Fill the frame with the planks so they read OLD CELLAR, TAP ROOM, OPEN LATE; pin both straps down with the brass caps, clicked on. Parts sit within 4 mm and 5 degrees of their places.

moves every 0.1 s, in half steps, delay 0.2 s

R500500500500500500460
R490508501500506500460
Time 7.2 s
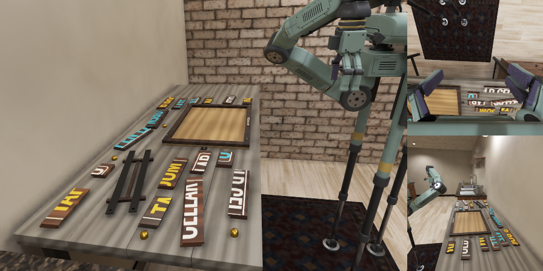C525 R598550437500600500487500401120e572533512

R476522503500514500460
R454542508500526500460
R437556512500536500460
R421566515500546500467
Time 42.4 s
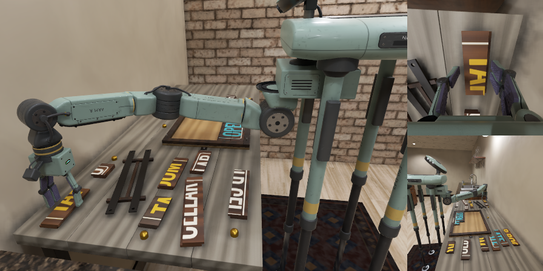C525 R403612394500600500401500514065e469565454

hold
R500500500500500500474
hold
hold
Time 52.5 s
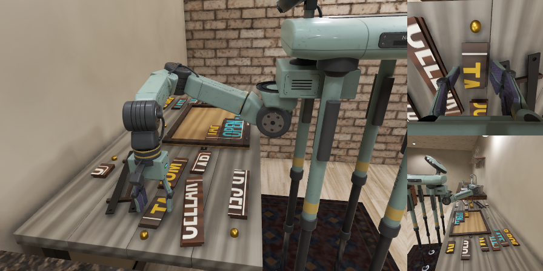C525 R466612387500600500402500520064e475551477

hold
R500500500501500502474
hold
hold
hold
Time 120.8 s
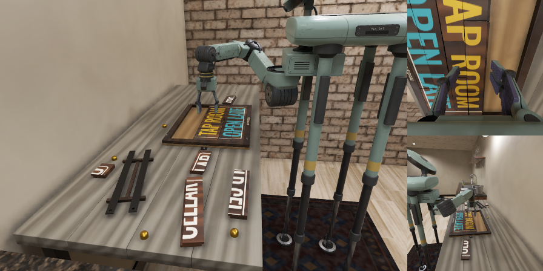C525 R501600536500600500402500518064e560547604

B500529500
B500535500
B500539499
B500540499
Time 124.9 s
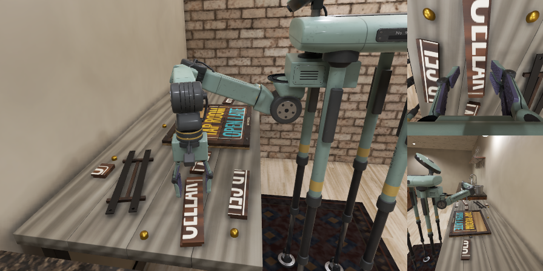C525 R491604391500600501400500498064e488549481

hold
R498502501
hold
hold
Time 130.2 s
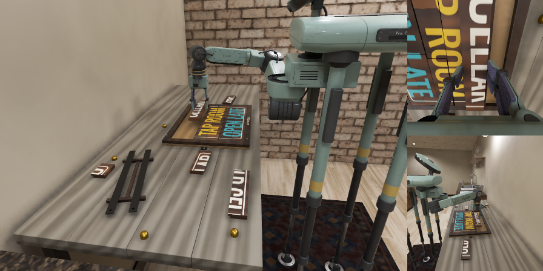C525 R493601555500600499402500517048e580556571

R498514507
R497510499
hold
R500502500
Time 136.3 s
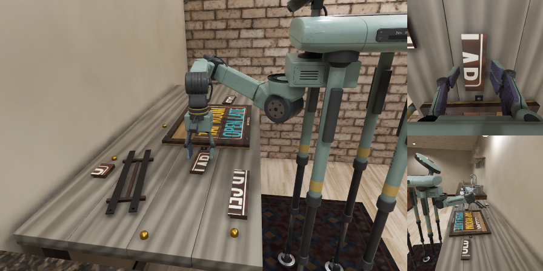C525 R495611449500600500402500520065e506554539

R500504500
hold
R500500500500500500474
hold
hold
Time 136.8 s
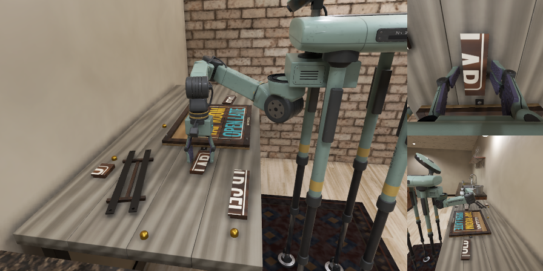C525 R495613449500600500402500520065e506555539

hold
hold
hold
hold
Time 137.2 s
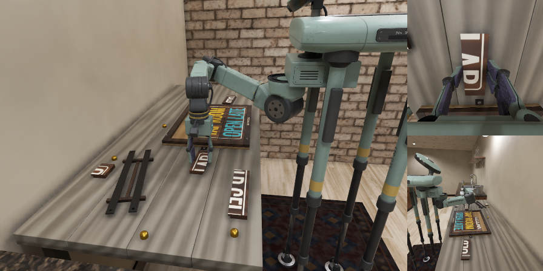C525 R495613449500600500402500520049e506555539

hold
hold
hold
R500478500
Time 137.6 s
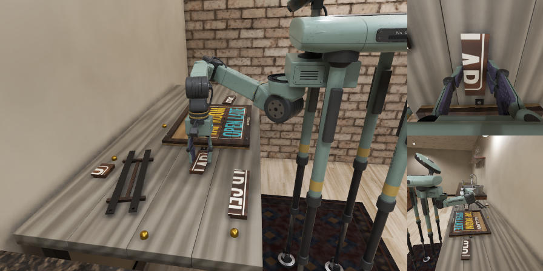C525 R495613449500600500402500520048e506555539

R499458504
R498444521
R498448545
R495460575
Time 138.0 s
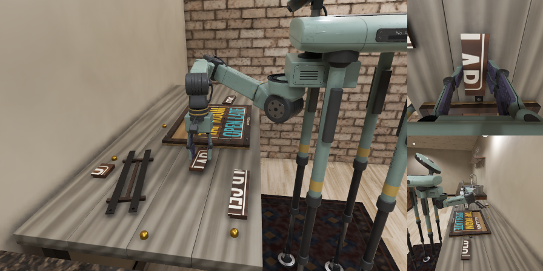C525 R495607450500600500402500520048e508552540

R491476597
R490490614
R490498627501498497500e605514578
R490500633e615508570
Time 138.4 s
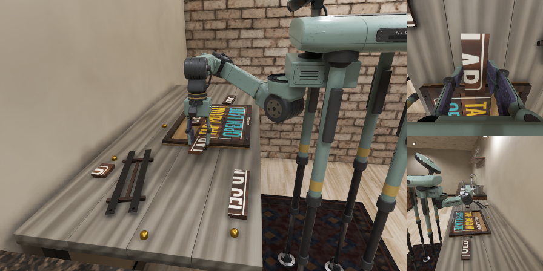C525 R493600466500600499402500520048e521555554

R489500636e623490557
R488500634e613500546
R489500631e607494533
R488500634e598496523
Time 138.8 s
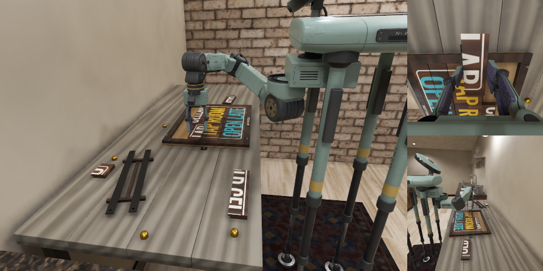C525 R491600493501600499402501520048e546556567

R488500632e584506519
R489500630503498501500e575496510
R489502631e564490503
R488500634e551498503
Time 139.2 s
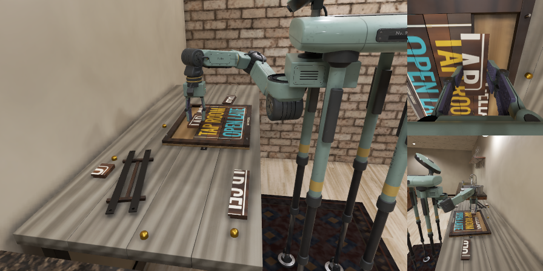C525 R489600521501600499402501519048e564557571

R488500634
R487500630e521504502
R489502630e520484496
R490504619e511486496
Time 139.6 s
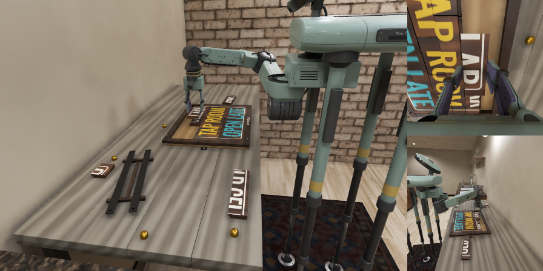C525 R487600548500600499402500519048e572557571

R489510604
R490516575
R494520548
R495520525
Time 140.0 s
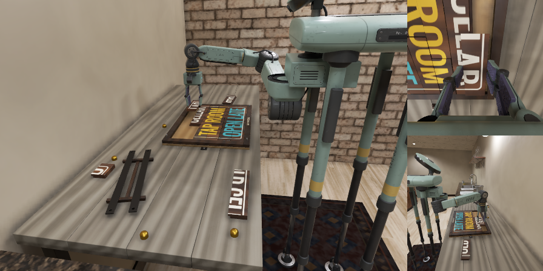C525 R485601570500600499402500519048e574556571

R496516508
R498510501500498500500
R499504498
hold
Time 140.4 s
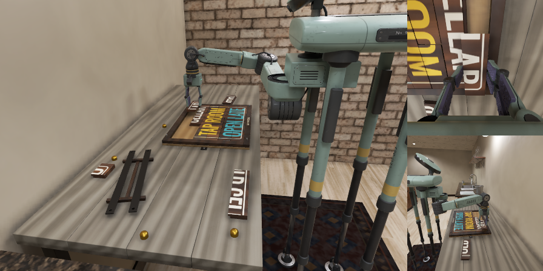C525 R484605576500600500402500519048e573559572

hold
hold
R497504499
R497510497
R497514497
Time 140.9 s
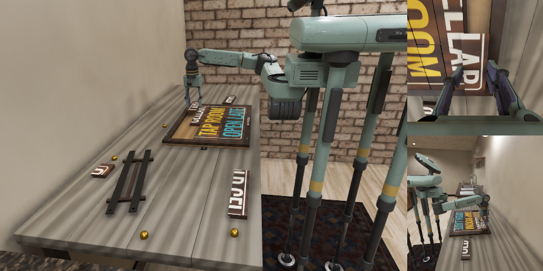C525 R484605576500600500402500518048e573559572

R499514498
R499510503
R497506505
R497504505
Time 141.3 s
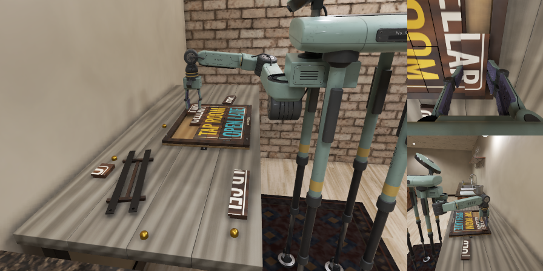C525 R484608576500600500402500518048e573560572

R499504503
R500504500
R500504500
hold
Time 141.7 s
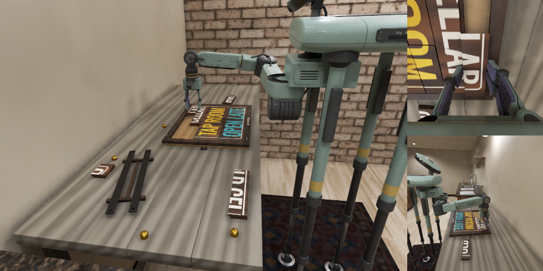C525 R483609576500600500402500518048e573561572

hold
R500502500500500500516
hold
hold
hold
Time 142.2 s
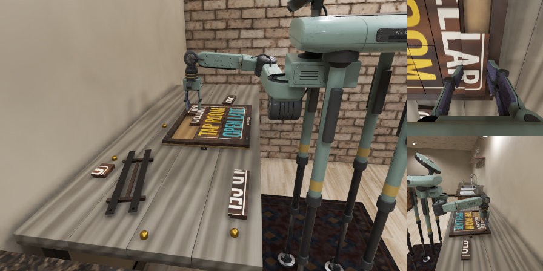C525 R483609576500600500402500518050e573561572

hold
hold
R500492500
R500480500
R509470508
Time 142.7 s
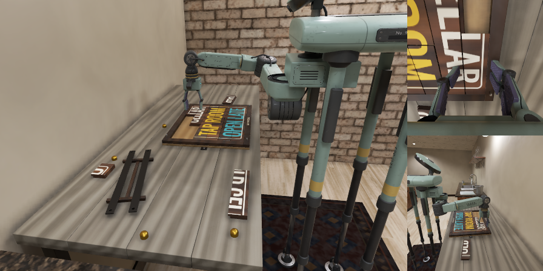C525 R483610576500600500402500518064e573561572

R521466521500502500500
R542470539
R562480556500504500500
R577490572500506500500
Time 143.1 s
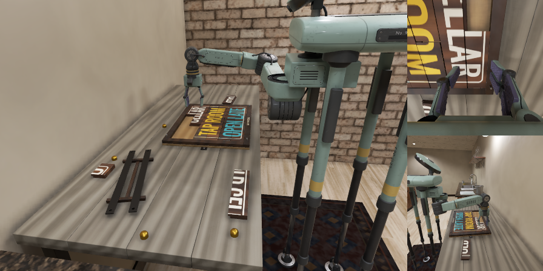C525 R486603579500600500402500519064e576558572

R584496580500506500500
R590498585500506500500
R593500588499506498500
R593500588499506498500
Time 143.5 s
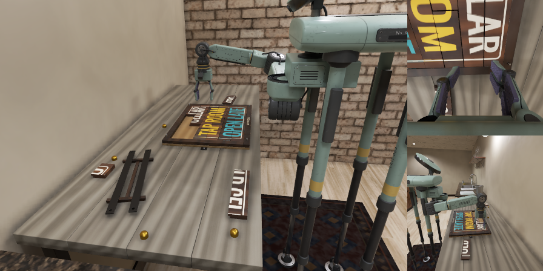C525 R502601594500600500402500522064e589559570

R592502586502506499500
R589502581502506499500e541488485
R577506572e531478484
R563508560502504499500e522486489
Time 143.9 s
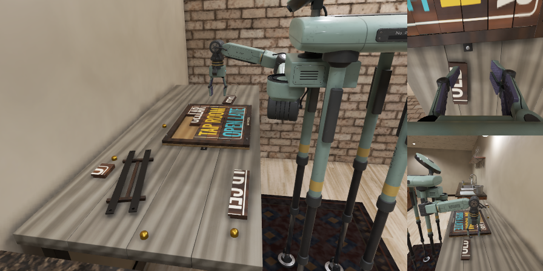C525 R521602612500600500404500526064e599560568

R542514541
R527516525
R509514510
R501510502
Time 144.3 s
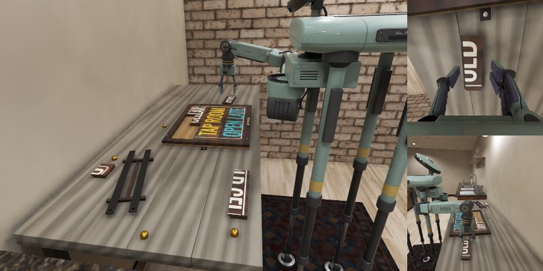C525 R533603622500600500404500528064e602558567

hold
R500504500
hold
hold
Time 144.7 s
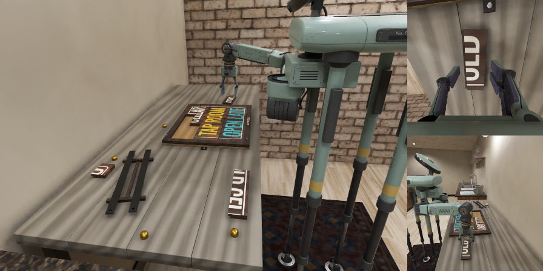C525 R534605624500600500404500528064e602560567

hold
R500518500
R498536501498502501500
R498540501
R498526501500500500500
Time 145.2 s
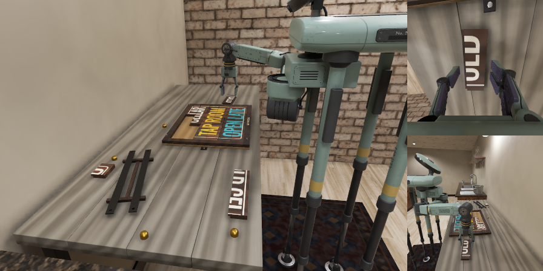C525 R534607624500600500404500528064e603560567

R500514500
hold
hold
R500498500500500500474
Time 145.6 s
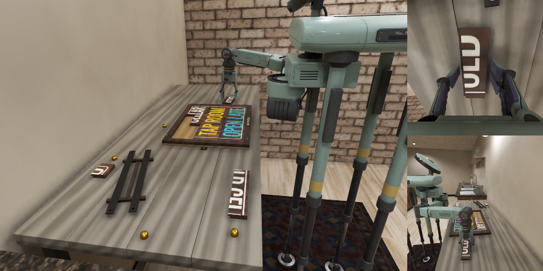C525 R534613624500600500404500529064e603563567

hold
R500500500
hold
hold
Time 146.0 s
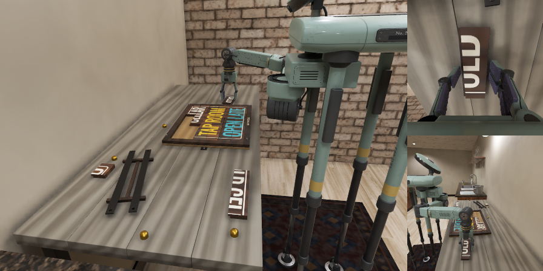C525 R534613624500600500404500529057e603563567

hold
hold
hold
hold
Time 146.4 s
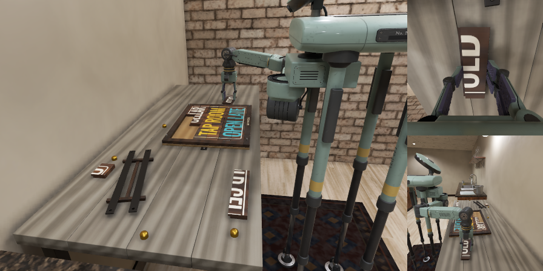C525 R533613624500600500404500529048e603563567

hold
R500480500
R499458496500502500500
R491444480500514500500
R483446459500530500500
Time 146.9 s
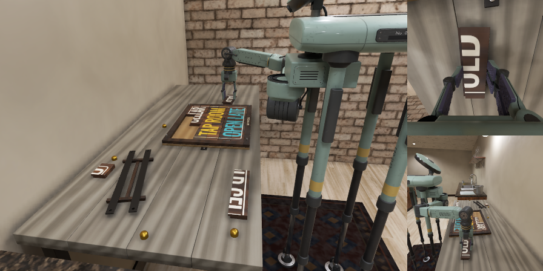C525 R534609624500600500404500529048e603561567

R471460434500550500500
R461474412500568500500
R453486393497580499500
R448494382498588501500
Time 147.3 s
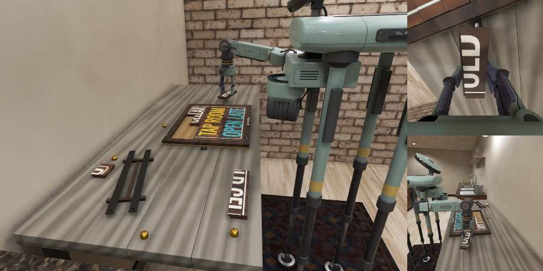C525 R529601614500600500415500553048e604556565

R445500379498590501500
R447500378498590501500e488478495
R447500378498590501500e480492504
R447500380498590501500e471496509
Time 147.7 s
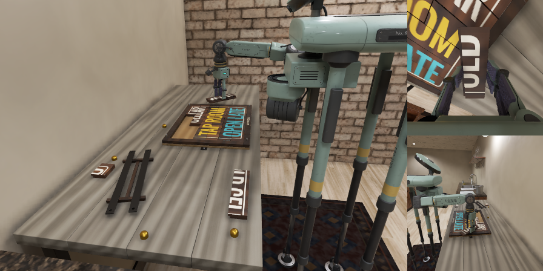C525 R517600586501600501470500595048e604548562

R445500379498592501500e459502515
R445498379498592501500e450498516
R447500378498590501500e440502517
R446500377500592500500e428504519
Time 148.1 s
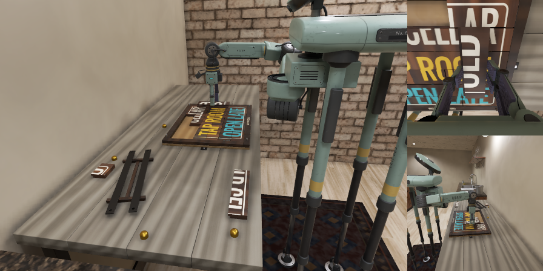C525 R508600565500600500526500597048e599547564

R447500378498592501500e420500513
R445498381498592501500e413494509
R445498379498592501500e399498505
R447500380500588500500e392504503
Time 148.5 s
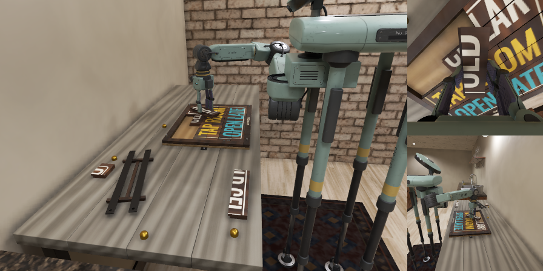C525 R495600537501600500584499553048e580546567

R452506389500582500500e394510498
R457510405498572501500e407506492
R467516431498556501500e435496487
R479518454499538503500e460492487
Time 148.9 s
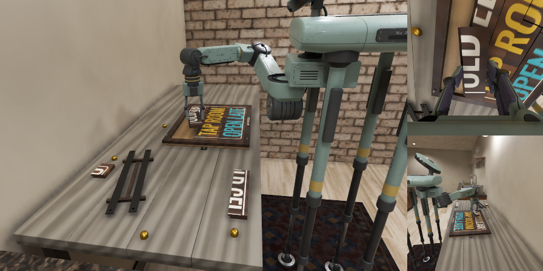C525 R485601514501600500600499499048e558547566

R490518476
R496514493498506501500
R498508501
R501504502500500500500
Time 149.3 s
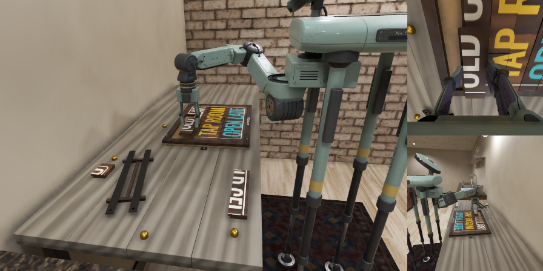C525 R483604508500600500598500482048e553546565

hold
hold
R498500501
hold
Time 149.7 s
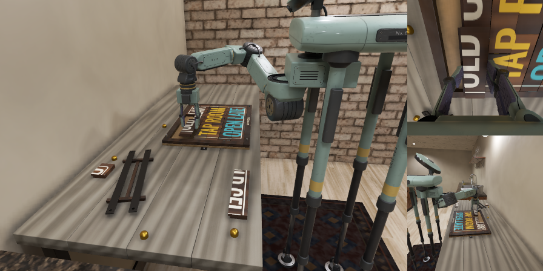C525 R483605508500600500598500482048e553546565

R500500500
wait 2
R502504499496500501500
R502508499492500502500
R502510499
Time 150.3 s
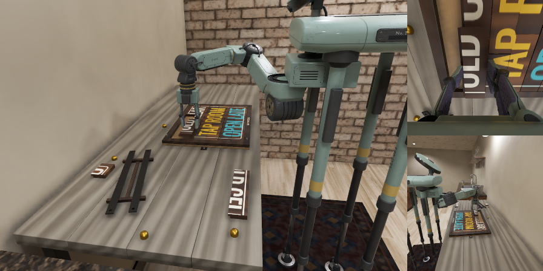C525 R483605508500600500598500482048e553546565

R500510500
R501506502
R502502506
R501502504504500499500
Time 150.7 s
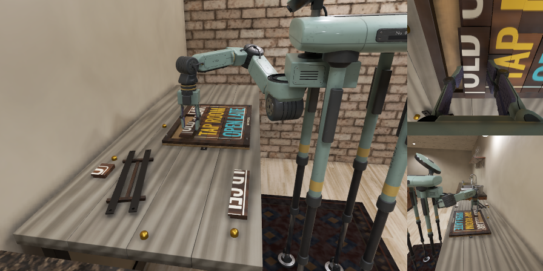C525 R483607508499600496598500482048e554548566

R500506500508500498500
R499508498
R501508496
R501506497
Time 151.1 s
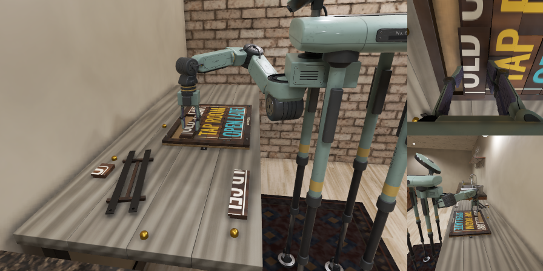C525 R483608508500600499598500482048e554548566

R502506499
hold
R504500499
hold
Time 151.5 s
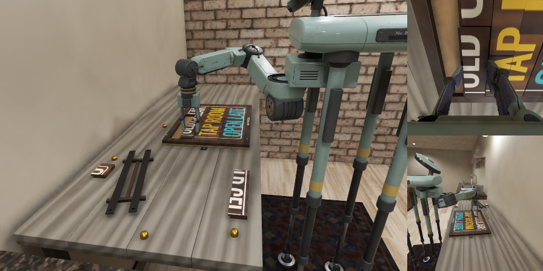C525 R483609508500600500598500482048e553547566

R502500499
hold
hold
R500500500500500500516
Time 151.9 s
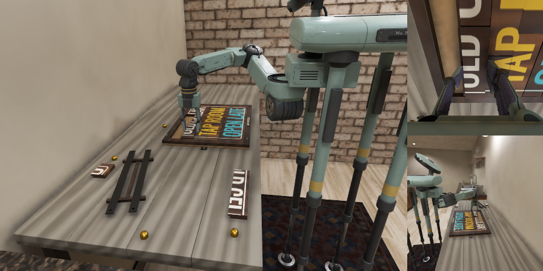C525 R484609508500600500598500482048e553547566

hold
hold
hold
hold
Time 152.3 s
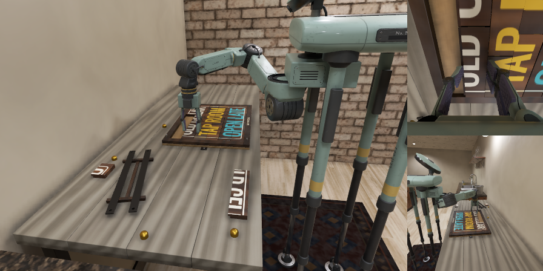C525 R484609508500600500598500482052e553547566

hold
R500498500
R500486500
R497474499
R483466486e477496493
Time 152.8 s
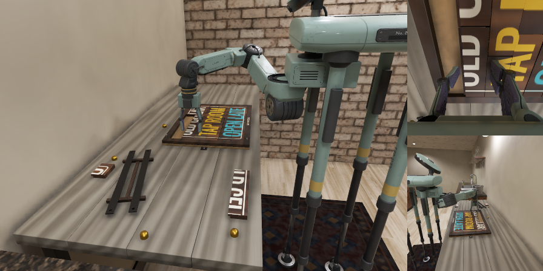C525 R484609508500600500598500482064e553547566

R467468469e444514490
R446476448e417512478
R428486433e403496460
R415492418e391488442
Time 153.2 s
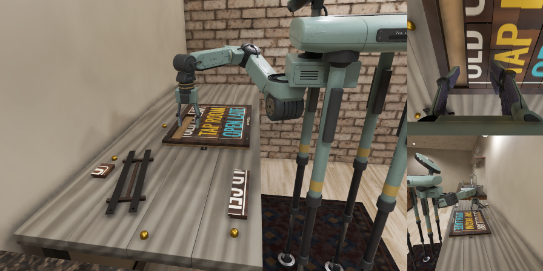C525 R480603505500600500598500482064e548547564

R409498412e390490432
R404500409e392494423
R401502408e398500417
R403500407e406504410
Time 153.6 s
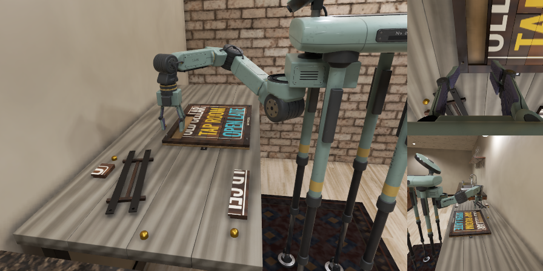C525 R461601487501600500598499482064e521546549

R404500409e413508404
R404500409e419512398
R404502409e426516391
R401502408
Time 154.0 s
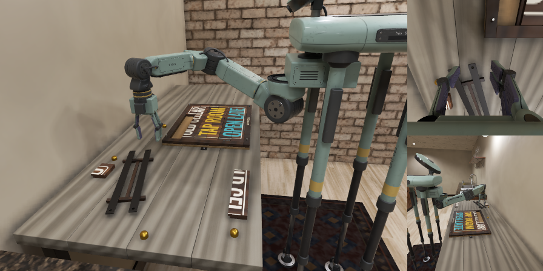C525 R441601467502600500598498482064e502548529

R402502410
R411506417
R425510429
R444512449
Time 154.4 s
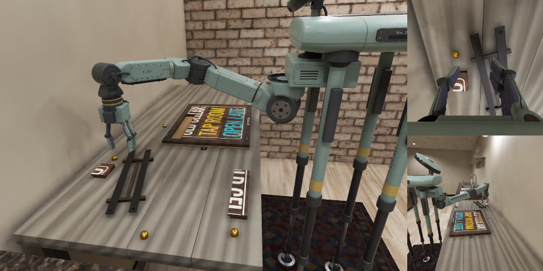C525 R422601449502600500598498482064e489552502

R462516466
R478516484
R491512497
R496508501
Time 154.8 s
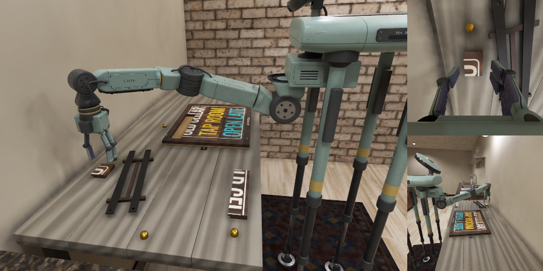C525 R412604438501600500598499482064e486556487

hold
R500502500
hold
hold
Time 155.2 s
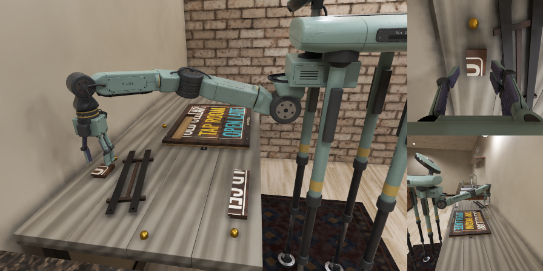C525 R411605438500600500598500482064e486557487

R502520499
R503540497
R504544499
R502528499
